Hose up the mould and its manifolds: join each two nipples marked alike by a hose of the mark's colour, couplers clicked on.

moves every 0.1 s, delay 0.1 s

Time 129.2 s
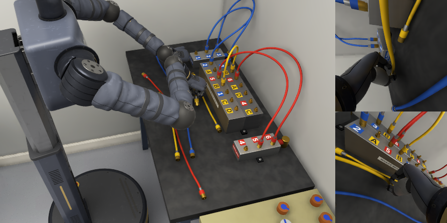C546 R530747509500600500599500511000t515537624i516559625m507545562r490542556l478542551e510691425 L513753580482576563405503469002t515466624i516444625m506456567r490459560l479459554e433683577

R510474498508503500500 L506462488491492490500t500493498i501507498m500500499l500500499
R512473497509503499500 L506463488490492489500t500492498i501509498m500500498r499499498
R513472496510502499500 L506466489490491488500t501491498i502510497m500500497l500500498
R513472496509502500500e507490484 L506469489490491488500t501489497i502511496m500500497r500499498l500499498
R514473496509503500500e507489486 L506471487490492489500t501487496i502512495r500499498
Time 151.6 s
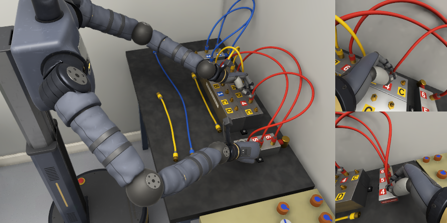C546 R574738435517567572598496481000t517536624i516557626m506545563r490543556l478541551e488682354 L585728492560561449434501425000t518464624i518443626m507455563r490457556l478458551e474687538

R500502501
R500498501499499502500
R501496500e503490497
R502495501e502491497
R503495501
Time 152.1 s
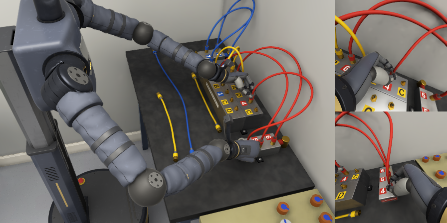C546 R573737435515569571598498481000t515537624i516558626m506545563r490543556l478541551e488679353 L586729492560562449434501425000t518465624i518444625m507455563r490457556l478458551e474687539

R503496501
hold
hold
R501497500 L500512500e502499499
R500498500 L500505500e502496502
Rt502509497i502488496m500500502r500499502l501500501 L500502500t498490497i500509497m500500502r500501502l500501501e501497501
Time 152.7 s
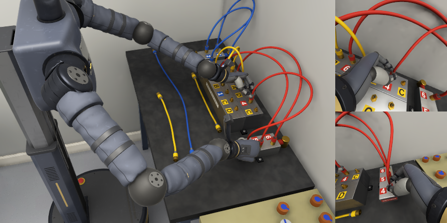C546 R573737435515569571598498481000t514537624i516558626m506545563r490543556l478541551e488678352 L585728492559562449434501425000t518465624i518444625m507455563r490457556l478458551e474686539

R500496499t502503499i501496498m500499507r500498506l501499503 L499499501t498498499i499500499m499501506r500503504l501502505e501498502
R498490492499500499500t501491500i499508499m500499506l501498507 L494492506501500501500t498507500i498490500m499501509r500501506l501503506e498497511
R495483484498499499500t501490500i499510499m500499508r500499507l500499504 L486485513503501501500t499509500i499489500m500501508r500501504l501502506e494494522
R492479481493497498500t501490500i499510500 L478477519507503502500t499508500i499491500m500500505r500500502e491487533
R491477484489494496500t501496500i500504500r500499503l500500502 L474476522512505503500t500504500r500500502e491482536
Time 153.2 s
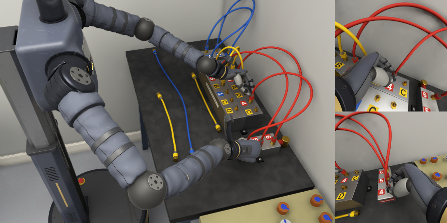C546 R573733431515570570598498482008t515530624i515563625m506544570r490541563l479540557e487675349 L583725494558565450434501425008t515470624i516436625m506457572r490459562l479461557e473684545

R492481492486492494500t500499500m500500502 L473479524515507504500t500501500i499500500m500500501r500500502l500500502e490479536
R493486500485492494500t500501500r500500501 L473484524516508505500m500500501r500500502e489478533
R492490508484492494500l500500501 L473488524516508505500t500499500r500500502e488479530
R491492513484492494500 L472490525516507505500e487480528
R490494517485493494500 L472492526517507505500e487481525
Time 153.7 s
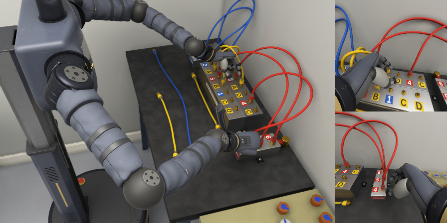C546 R568724428515584552599484498014t515527624i515567625m506543574r490540566l478540559e487664344 L568715507547580463425515436014t515474624i515433625m506457574r490459565l479461560e467673564

R490496520485493494500 L474494525517508505500e486481523
R490498522485492494500l501499501 L476498522516508505500
R490499522485492494500 L478500521516507504500
R490501522485493494500 L481502519517507504500
R490501523485493494500 L484504517517507505500
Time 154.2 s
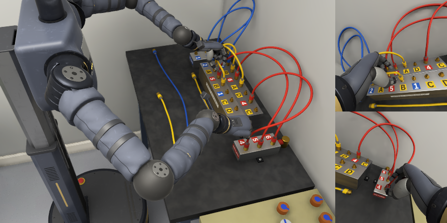C546 R563722437520594528595475518013t515527624i515567625m506543575r490540566l479539560e493664350 L553713521536592486415525453013t515473624i515433625m506457574r490459566l479461560e459664575

R489502524486493495500e516501519 L486507516516507505500
R489504524486493495500e516502521 L488509514516507505500r500501501
R490506523485493494500e516504524 L489511513516506505500i500501500
R489508524485493494500 L488513513516506505500
R488510524486493494500 L487515514517506505500e500496501
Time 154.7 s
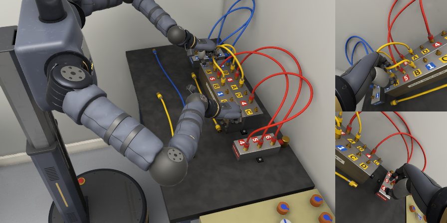C546 R557724449528596504588472538013t515527624i515567625m506543575r490540566l479539560e501666361 L545717530526596512408529474014t515473624i515432625m506457574r490460566l479461560e457661578

R488511524485492494500 L487518515517506505500e501496500
R489513523485492494500 L486520515516506505500i500503500
R489515523485493494500 L484522517516506505500i500505499
R488517524484493494500 L482525518516506505500
R489518524484492494500 L481527518516506505500i500507499
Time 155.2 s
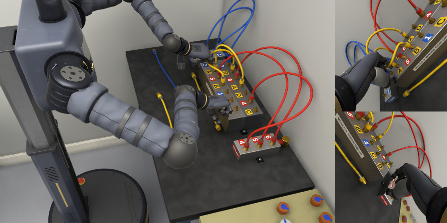C546 R552731461540590483578476558013t515527624i515567625m506543575r490540566l479539560e508671377 L538727538520590539403524496015t515473624i515429626m506457574r490460566l479461560e457660579

R490521523485492494500e507508535 L481530519516506505500
R491523522485492494500e505508536 L480533521516505506500i501510499e499508499
R493523521485493494500 L481535523515504506500i501514498e500509497
R495523519487494495500 L482537525513503505500i502519498e499512497
R498521516490494496500 L482542526510502506500i503523498m500500499
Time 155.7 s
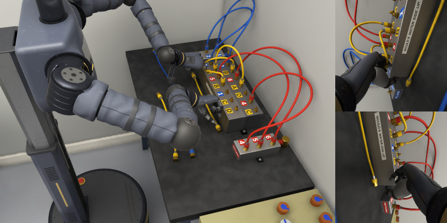C546 R548743471554576465566487574013t515527624i515567625m506543575r490540566l479539560e510676397 L533738544521576562402515515020t515473624i513420626m506456575r490460566l479461560e458663577

R503519513492496497500 L486547527507500508500i504528498
R503497504501502502500 L503504507498499501500t500509501i504524499e500500500 B500500500
R503491502 Lt500509500i505528498e499495503
R503495503502501501500 Li504525497r500499500
Lt500503500
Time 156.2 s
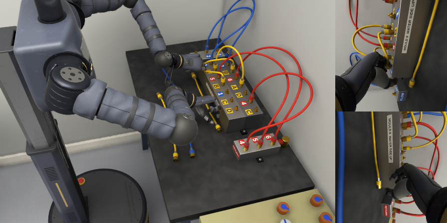C546 R548746474557573461564491576013t515527624i515567625m506543575r490540566l479539560e510678401 L534738544527570566404519520023t515479625i514426625m506456574r490460566l479461560e459665576

R497496498 L492507505m500500501
R499499500 Li503515497
L496509508i502513498
L495507507498500501500t500505500i502507499
R499500503 L494502506496501499500t500513500i502495502
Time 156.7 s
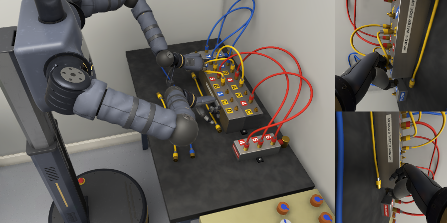C546 R548746473557573462564490576013t515527624i515567625m506543575r490540566l479539560e510678400 L534737544526570566403517520024t515482624i515430624m506457574r490460566l479461560e460664575

L496496503493501497500i502491502
L498491501491501494500i501491502
L499489499490502492500i500494500
L500489497489503491500i499495500
L502490495488504491500i499496499
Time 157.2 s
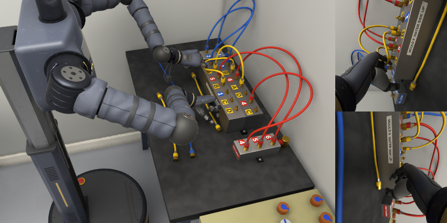C546 R547746474557573462564490576013t515527624i515567625m506543575r490540566l479539560e510678400 L533733544534575556406528520044t515495625i517416627m506456575r490460566l479461560e454663580

L502491495488504491500i498497499e488500507
L502491496489503491500i498498499
L502491496489503492500
L501492496489503492500i499499500
L500493497489503491500i500499500
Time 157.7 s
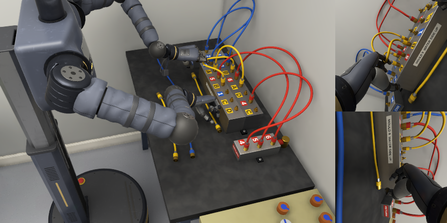C546 R548746474557573462564490576013t515527624i515567625m506543575r490540566l479539560e510678400 L535728540550578537414547517047t515495624i515411626m506456575r490460566l479461560e447663584

L500493497489503491500
L499494497489503491500
L499493497489503491500
L500493496489503491500i500501500e492503503
L499493496489503491500
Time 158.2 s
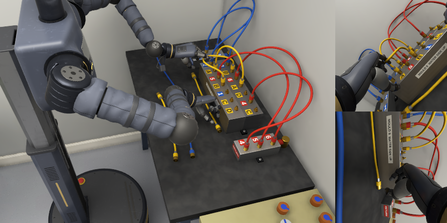C546 R548746474557573462564490576013t515527624i515567625m506543575r490540566l479539560e510678400 L536724538565574518424564511048t515495624i515409625m506456575r490460566l479461560e439667587

L498494496490503492500
L498494496491503492500i499502500
L499495497492502493500
L499496498494502496500i500502500
hold
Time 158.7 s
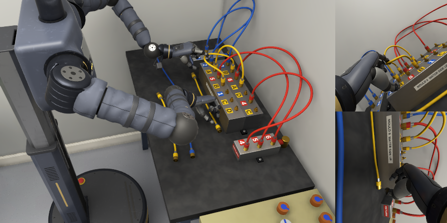C546 R548746474557573462564490576013t515527624i515567625m506543575r490540566l479539560e510678400 L536720535576565501435576501047t515495624i514410625m506456575r490460566l479461560e436669588

L499499500500500499500
L499500500
hold
L498497500500500499500
L495491500501500496500
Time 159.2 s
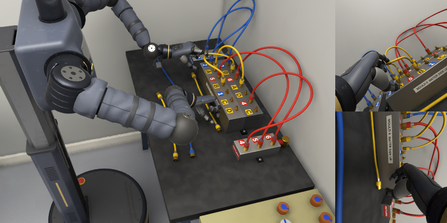C546 R548746474557573462564490576013t515527624i515567625m506543575r490540566l479539560e510678400 L535720535577564499436577500047t515495624i515411625m506456575r490460566l479461560e435670588

L489484500501500493500
L480479499501500493500
L473478499501500496500e482489509
L468482500500500500500i500499500e478486510
L468488501499500504500i500502500e475486510
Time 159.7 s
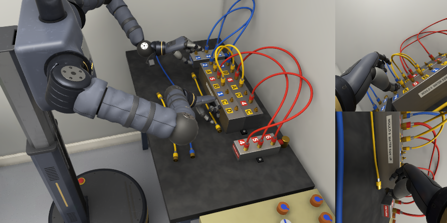C546 R548746474557573462564490576013t515527624i515567625m506543575r490540566l479539560e510678400 L527711535582557500443582502046t515495624i515412625m506456575r490460566l479461560e429667591

L473496501498500507500t500495500i500506500m500500499r500500499l500500499
L482499500499500506500t500499500i500501500l501500500
L492500500t500499500i500499500
R500500500 Li500498500
hold
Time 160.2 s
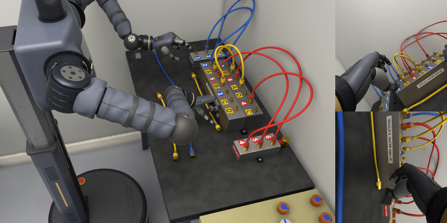C546 R547746474557573462564490576013t515527624i515567625m506543575r490540566l479539560e510678400 L515708535577564499436577500043t515493625i515414625m506456574r490460566l479461560e419662594

hold
R501495502503502501500t500501500
R502490505507504502500t500506499i500496499m500500499r500500499l500501499
R503486507511505503500t500501500i500498500m499500500r500500499l500501500
R503484509513506504500t500504499i500497499m500500499
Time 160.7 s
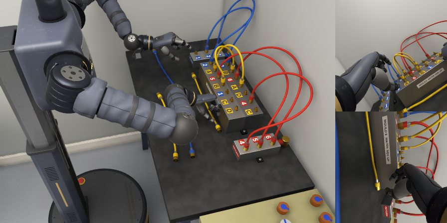C546 R548744475555575464566487574011t515529624i515566625m506543574r490540566l479539560e510678400 L515708535577563499437577500043t515493625i515413625m506456574r490460566l479461560e419662594

R503483511515507505500t500498501i500500501m500500501r500500501e501497497
R504483511516508505500t500503500i500498500m500501500r499500500e501497498
R505483511516508504500t501508498i501493498m500500497r500500497l500500498
R504484511515508504500t500498500i500501500m500501500r501500500l500499500
R504485511515507505500i499503501m500500501r500500501
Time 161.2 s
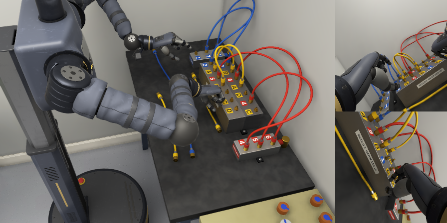C546 R549735482543588480577475558005t516533624i516562624m506544573r490540565l479540559e510677398 L515708535577563499437577500043t515493625i515413625m506456574r490460566l479461560e419662594

R504487511516507505500
R504489511516508505500
R504490512515508504500e499504502
R504491513515508504500e499504503
R504492512516508504500e497507502
